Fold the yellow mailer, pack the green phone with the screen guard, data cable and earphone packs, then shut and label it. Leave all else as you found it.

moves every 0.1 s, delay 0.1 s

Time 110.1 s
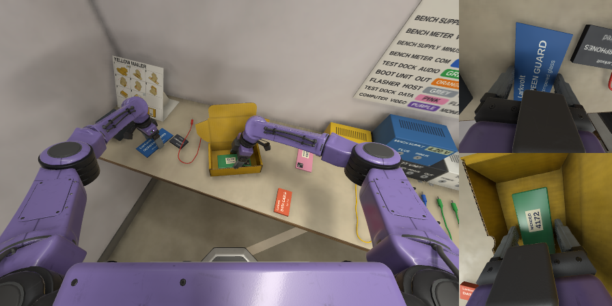C556 R503665355466594497492500600076e583590304 L407670383500600500579500439082e405588304 E500556

R516442484498508499500e528470493 L501470499500505500500
R521458479496519498500e531472489 L503453497500509500500
R523474476495529496500e529476487 L507444492500511500500
R526486473493535496500e528480485 L515444482500513500500e467473482
R529493471493536495500e529482482 L525452471500514500500
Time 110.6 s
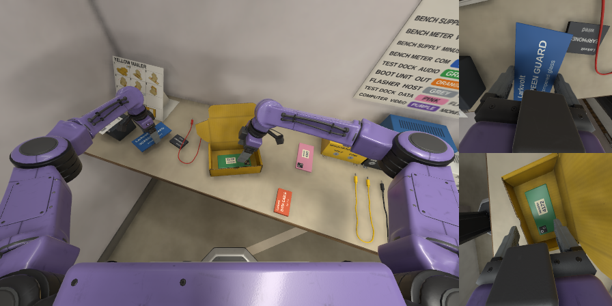C556 R511642347469595503519504598073e598576298 L408653382500600501572501430082e394577300 E500556

R532497468493536495500e529484480 L534466461499514500500
R533499467493537495500 L540480454499513500500
R534500467493537495500 L544490451498512500500
R534501467493537495500e522490478 L545496450498511499500
R533501467493537495500e522493477 L547498453498511499500e493498490
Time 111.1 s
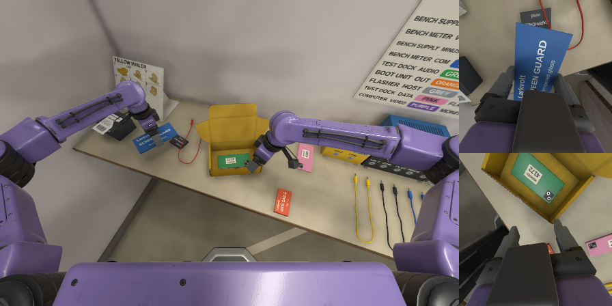C556 R524641334478597508567509574073e608570290 L423641365499600501557502418082e384571292 E500556

R532503468493537495500e519495478 L550499457499512500500e499499498
R531507470493537495500e516496480 L556499465499513500500e509500508
R530510472493537495500e514498481 L561498475499513500500e519498519
R530515472493537495500e513502482 L565500486499512499500e529499525
R529520472493537495500e511505483 L566500496500512499500e537500530
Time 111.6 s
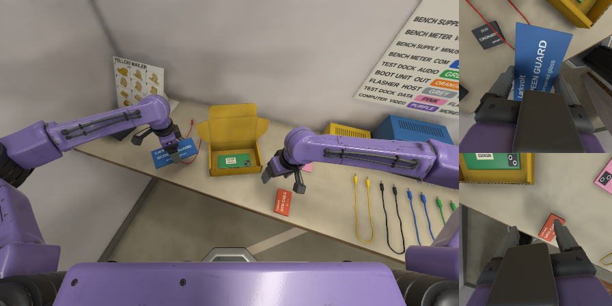C556 R538643320490599507597508522073e617568280 L447641347499600500540500408082e385570293 E500556

R527525474493536495500e509506486 L566500503500511499500e544501531
R524527477494534495500e507507490 L566500507500511500500e550502529
R515519484496523496500e504506494 L566500509500511500500e554502527
R507509493 L566501510501511499500e555505523
L565506511501512499500e558509518
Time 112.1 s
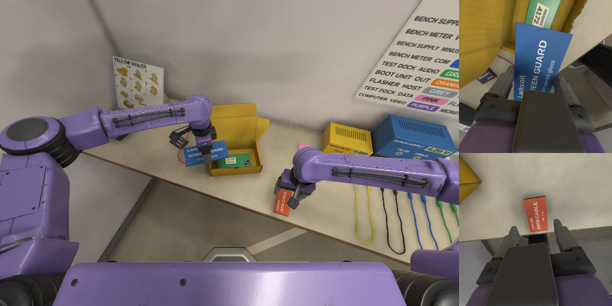C556 R550653308500600500594500467073e621570273 L480640348499600499521499402082e412571309 E500556

R500500500 L560512513501512499500e559514514
L545522515501508499500e549519508
L528529516501504499500e535520503
L512523512e520515501
Le507509500
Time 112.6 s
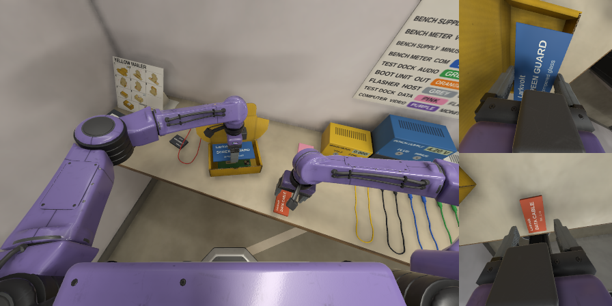C556 R550654308500600500594500466073e621570273 L501648353499600499508499400082e430577312 E500556

L499502502
hold
hold
R499517499 L500518502
R498534498 L499534503
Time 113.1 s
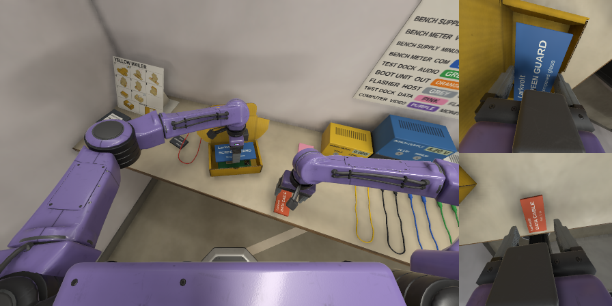C556 R550654308500600500594500466073e621570273 L503651354500600500508500400082e432579312 E500556

R498540497 L499540502500501500500
R499533498 L499533502e506519497
R499524498 L500524501
R500517499 L500517500
R500509499 L500509499
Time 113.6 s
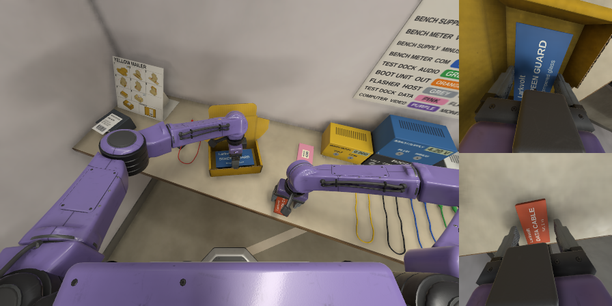C556 R549668307500600500594500466073e618575278 L502665355500600500507500400082e436587310 E500556

R500504500500500500472 L499504500500500500511
hold
hold
hold
L500495500
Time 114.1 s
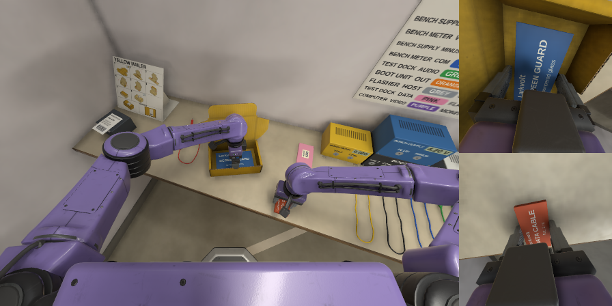C556 R549671307500600500594500466053e618576279 L502668355500600500507500400093e436588310 E500556

R500500499500500500491 L500473499
R500497499 L498450498500499500475e485474504
R500485499500498500500 L488439495500496500500e475467504
R499470500500496500500 L477443493500491500500e467468501
R496454503500494500500 L466457491500481500500e462471498
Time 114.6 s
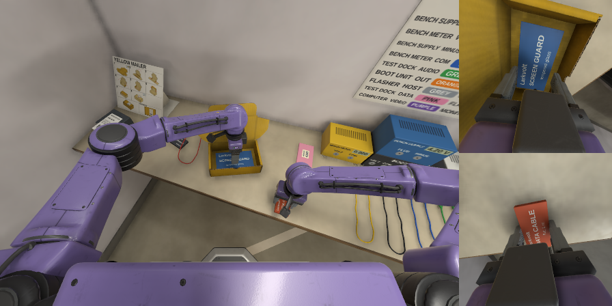C556 R549667306500600500595500468053e619574277 L500650354500600500510500401068e427576312 E500556

R491444508500492500500e503487495 L460473491499471500500e460476493
R481445518500490500500e492478511 L452487490499465501500e458483490
R471453527500489500500e478476528 L447495490499463501500
R461468537500489499500e466480542 L443499489499463500500
R454482542500489500500 L441500489499463500500
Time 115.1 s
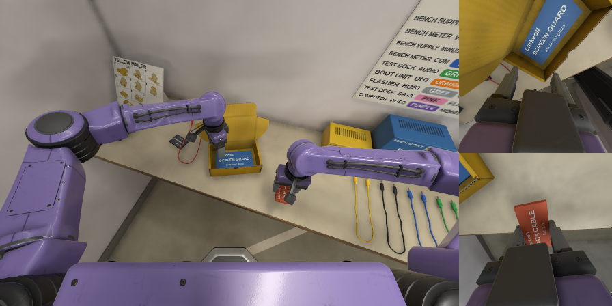C556 R542645314500600500598500482053e613565284 L479641350500600501555501417068e406568307 E500556

R450492544500490500500 L441500488499463500500
R450496545500491501500 L443499489499463500500e458492473
R450498545500491501500 L447499493499463500500e464495474
R451499546501491501500 L451500500499462500500e473496478
R452504547501491501500 L457500510499462500500e482495484
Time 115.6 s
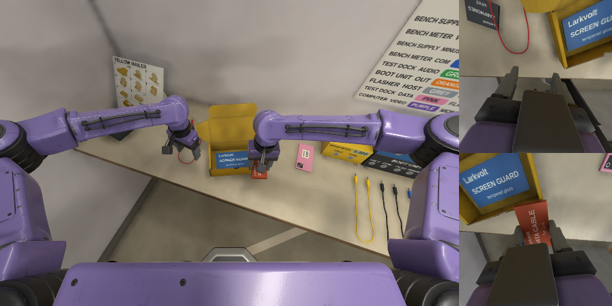C556 R519641335501600499600499498053e590564303 L454640346500600501592500462068e388564295 E500556

R456511546501491501500 L463500520499463500500e491499492
R466522539 L471500532499464501500
R479529530 L477501542500464501500
R491523518 L483503548500464501500
L487506551500463500500e528506522
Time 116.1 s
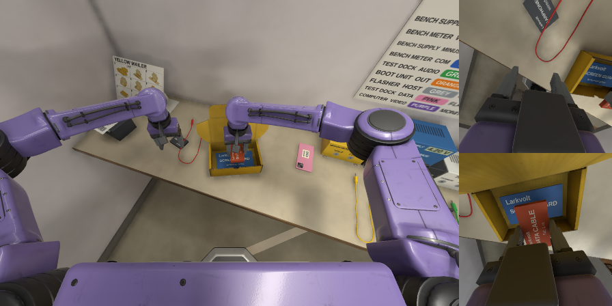C556 R503649353500600499600500507053e571572309 L439641360500600500598500521068e391563297 E500556

L490513550501463500500e533514525
L490520548501464500500
L490528544501465500500
L491530538501468501500
L495522524501479501500
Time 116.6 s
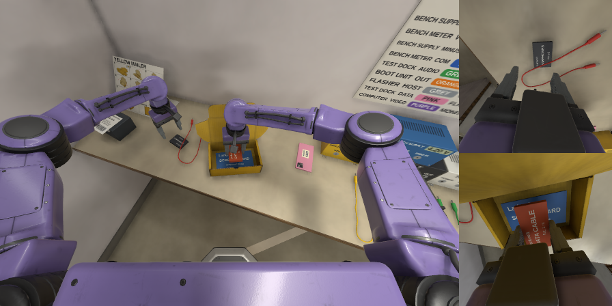C556 R503650354500600500600500507053e571572310 L434649382501600499570501572068e409572307 E500556

L499510511
L501502502502498500500
hold
R500500500
R500503501 L500503501
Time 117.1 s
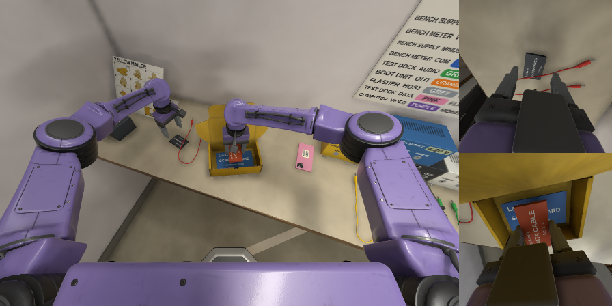C556 R503650354500600500600500507053e571573310 L433653386500600500559500581068e412574309 E500556

R500516502e497511500 L499518501500501500500
R499530501501499499500e494520500 L499534500
R499534501 L499538499
R498530501 L499533500500501500500
R499521501 L499524500
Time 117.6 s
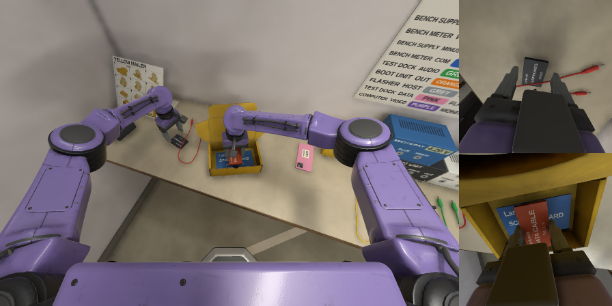C556 R503660354501600500600499508053e568579309 L433664386500600500560500580068e416581309 E500556

R500516499 L500518499
L501509499
R500504499500500501511 L500504500500500500477
R500500500
R500500500
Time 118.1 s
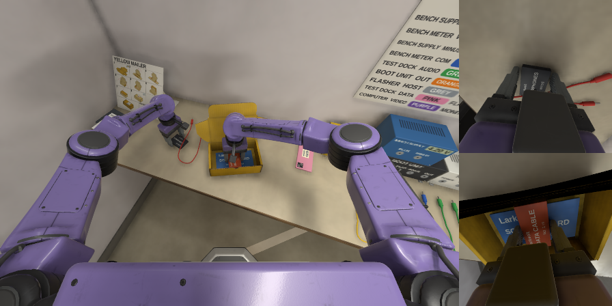C556 R503665355500600501600500508064e567581310 L432670386500600500561500580054e418585309 E500556

hold
R500497500
R500484499 L500500500501500501490
R501467499e507483501 L499499500
R504453499e513477500 L493497499504500506500
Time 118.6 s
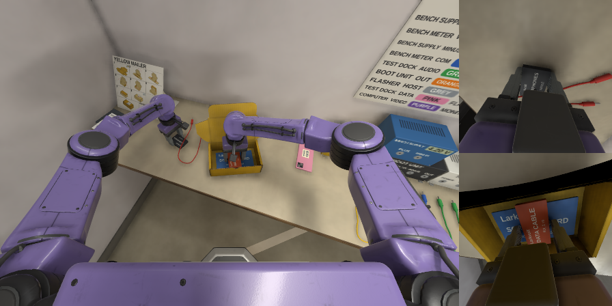C556 R503662354500600500600500508064e568580309 L432670386500600500561500580053e419585309 E500556

R510448498500499500460e518474499 L486494498508500511500
R523453498500492499460e526476494 L478491495510500513500e469476493
R536461498499484499460e535481491 L473491493510500513500e471477492
R548475498499478499469e542490487 L468490491509500511500e471479491
R555486498499476500500e546497483 L465489489506500509500e471480489
